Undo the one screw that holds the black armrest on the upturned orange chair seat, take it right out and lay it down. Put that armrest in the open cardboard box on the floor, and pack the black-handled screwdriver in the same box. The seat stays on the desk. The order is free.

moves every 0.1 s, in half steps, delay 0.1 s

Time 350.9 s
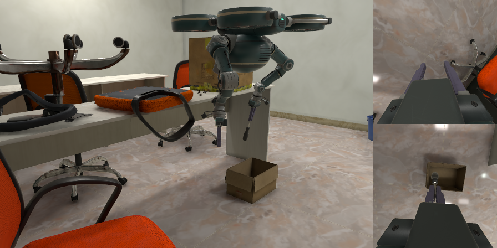C515 R607626741482597517571500570005e658530732 L541629619497594466492466406048e548541595

Re500512503 L500512500e500514497
hold
R500502500
hold
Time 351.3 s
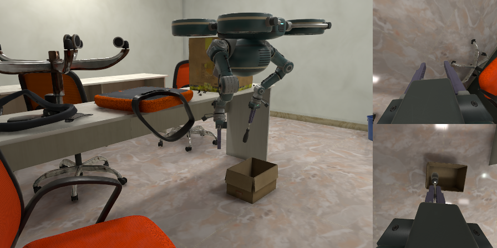C515 R607627741482597517571500570005e659531732 L541631619497594466492466406048e548543594

hold
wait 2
R501506501 L500506500
R500514500e500514500 L500514500e500514500
R500524500e500526500 L500526500e501526499
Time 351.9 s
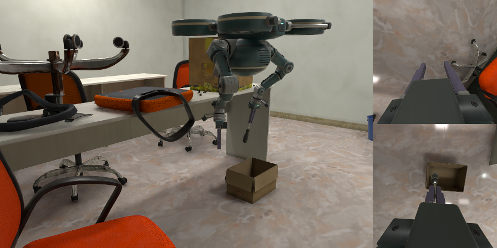C515 R607628741482597517571501570005e658533732 L541632619497594466492466406048e548544594

R499532501e501536501 L500534500e500536497
R500540500e500542500 L500542500e500542500
R500550500e499548499 L500550500e499546501
R500556500e497554494 L500556500e498550504
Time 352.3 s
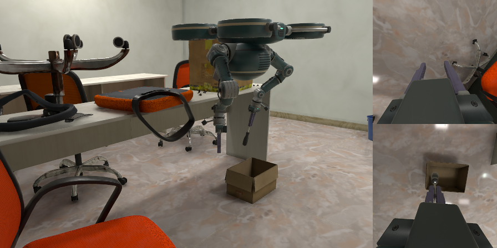C515 R607636741482597517571500570005e658541732 L541639619497594466492466406048e548552594

R500554500e499552496 L500554500e500548503
R501546501e499546499 L499548501e501546501
R501544501e500544500 L499544501e500544500
R500544500e500546500 L501546501e500544500
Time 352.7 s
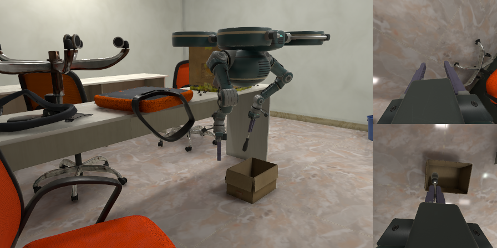C515 R607646741482597517571500570005e658551731 L540650619497594466492466406048e548562595

R500542500e500544500 L500544500e499544499
R500542500e500544500 L500544500e500544500
R500544500e500544500 L500542500e500544497
R500546500e500546500 L500546500e501544499
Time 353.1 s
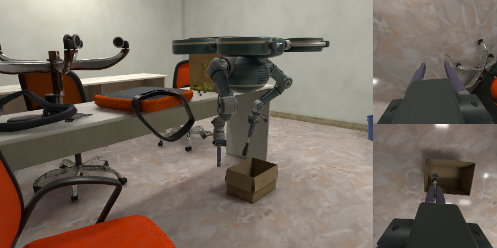C515 R607655741482597517571500570005e658560731 L541659619497594466492466406048e548571595

R500544500e499544501 L500544500e501544499
R500542500e500542503 L500542500e500542500
R499542501e500544500 L500544500e500542500
R499542501e500544500 L500546500e500544500
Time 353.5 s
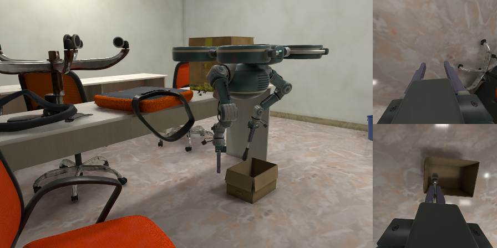C515 R607664741482597517571501570005e658568732 L541667619497594466492466406048e548579595

R500542500e500542500 L500542500e499544499
R500542500e500542500 L501542501e499542499
R501542501e500542500 L500542500e500542500
R500542500e500542500 L500544500e500542500
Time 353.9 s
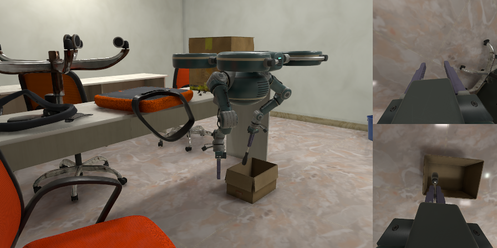C515 R607673741482597517571500570005e658577732 L541676619497594466492466406048e548588595

R500542500e500542500 L500542500e501542499
R500542500e500544500 L500542500e501542499
R500542500e500544500 L500542500e501544499
R500544500e500544500 L500544500e499544499
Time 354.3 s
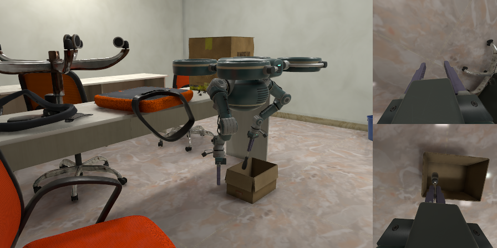C515 R607681741482597517571501570005e658586732 L541685619497594466492466406048e548597595

R500542500e500544500 L501544501e499544499
R501542501e500544500 L499544501e500544500
R500540500e501542501 L499540501e501542499
R500534500e503536506 L500534500e500538494
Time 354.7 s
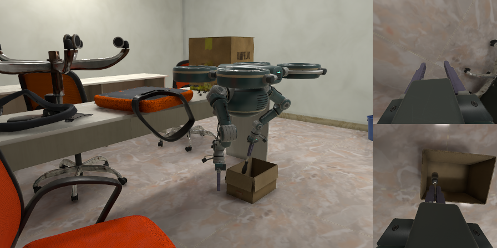C515 R607690741482597517571500570005e658594732 L540693619497594466492466406048e548606595

R500522500e503526506 L500524500e500528494
R501512501e501514504 L500514500e500516497
hold
hold
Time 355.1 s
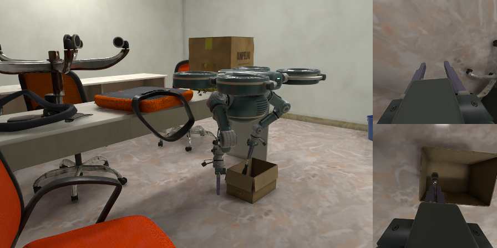C515 R607694741482597517571500570005e659598733 L541697619497594466492466406048e548609594

hold
hold
R502518496503500503500
R503540492508500506500
R508566485512500510500
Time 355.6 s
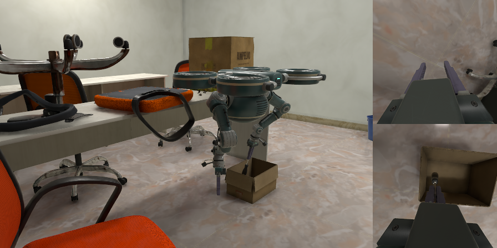C515 R607696741481596519571500570005e659600729 L540698619497594466492466406048e548610594

R509582480515500513500
R512592478515500516500
R512592478517500515500
R512582481514500512500
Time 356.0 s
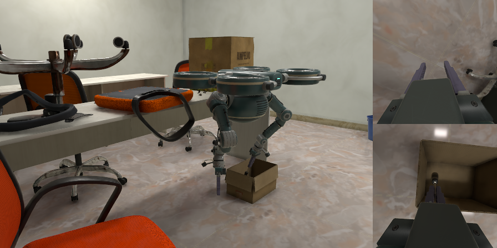C515 R609712737471591528571501570005e655613711 L541698619497594466492465406048e548610594

R510568485510500507500 L500500500
R507548490507500504500
R506536495
R504530499
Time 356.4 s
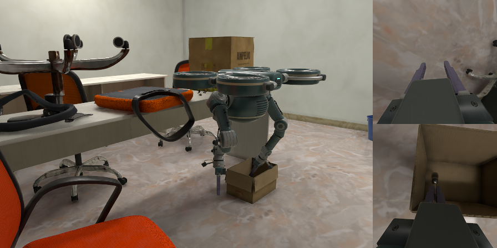C515 R611725735466588534571500570005e643622697 L541697619497594466492465406048e548609594

R503528500
R501526501
R499522499500500500517
R499514499
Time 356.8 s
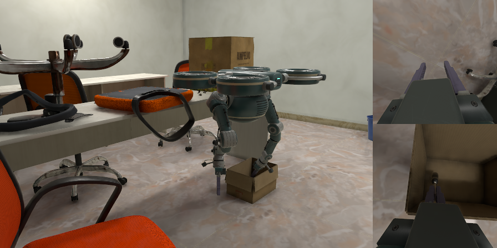C515 R611730734466588535571500570005e634626696 L541698619497594466492466406048e548609594

hold
hold
hold
hold
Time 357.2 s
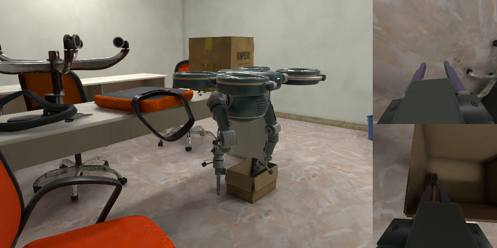C515 R611732734466588535571500570022e633626697 L541698619497594466492466406048e548609594

hold
hold
R507480496
R513458493500500500540
R513436493499500499540
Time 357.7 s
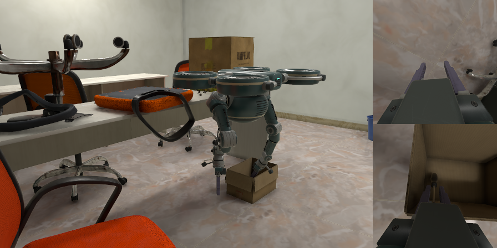C515 R612728733466588535571499570022e640623695 L540698619497594466492466406048e548609594

R509428497497500497540
R497422506493500496540
R485416519488502490538e565436607
R476412530483500485500e540438621
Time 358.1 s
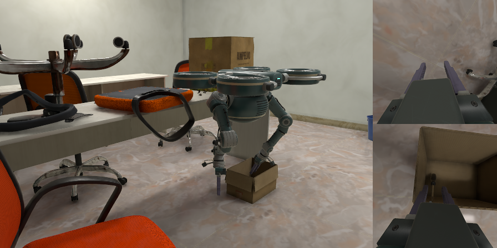C515 R612713734470590531572500570045e657611709 L541698619497594466492466406048e548609594

R475412532481498482500
R476418533482498484500
R481436526486500488500
R485454519490500493500
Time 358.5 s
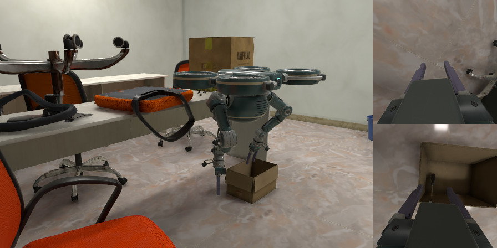C515 R608697740481596519572500570065e659600729 L541698619497594466492466406048e548609594

R491476511
hold
hold
hold
hold
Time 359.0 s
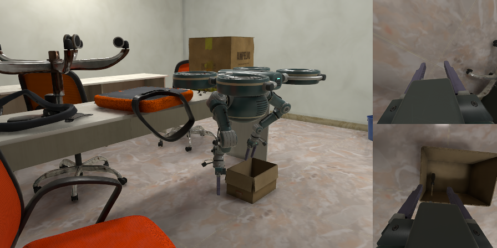C515 R607694741482597517572501570065e659598732 L541698619497594466492466406048e548609594

hold
R500498500 L500498500
R500494500e500494500 L500492500e500492500
R500486500e500486500 L500486500e500484500
R500478500e499476499 L500478500e500474500
R500470500e500470500 L500470500e500468500
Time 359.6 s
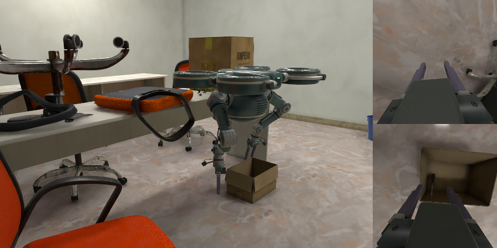C515 R607692741482597518572501570065e659595732 L541696619497594466492466406048e548607594

R500462500e500462500 L500462500e500460500
R501454501e500456500 L500456500e499456499
R500448500e500450503 L500450500e500452497
R500444500e503446506 L500442500e500448494
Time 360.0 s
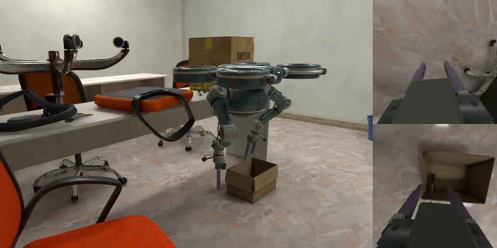C515 R607683741482597518572501570065e659586732 L541687619497594466492466406048e548598594

R500448500e500452503 L500448500e500450497
R500452500e500454500 L500452500e499452499
R500456500e499456499 L500456500e500454500
R500452500e499454501 L500452500e500452500
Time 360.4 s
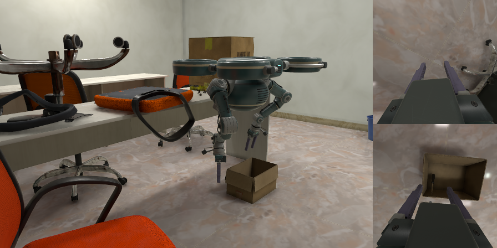C515 R607673741482597517572501570065e659577732 L541677619497594466492466406048e548589594

R500452500e499454501 L500452500e500452500
R500452500e500452500 L500452500e500452500
R500456500e499456499 L500456500e500454500
R500454500e500456500 L500456500e500454500
